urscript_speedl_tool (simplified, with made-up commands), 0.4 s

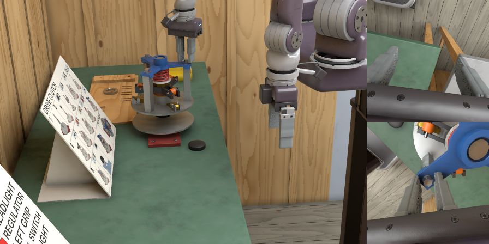R -11 614 1802, 1 100 0, -90 1 44, 24. L 198 606 1237, 0 100 0, 9 0 -100, 94. Base. Camera 856, -1 42 91, 100 3 0

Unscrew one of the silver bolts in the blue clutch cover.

right: speedl(in_tool([-0.002, 0.000, 0.002, 0.00, 0.00, -0.02]), a=5)
right: rq_move(255)
left: speedl(in_tool([0.000, 0.000, 0.000, 0.00, 0.00, 0.00]), a=5)
left: rq_move(0)
set_base([0.000, 0.000, 0.000])
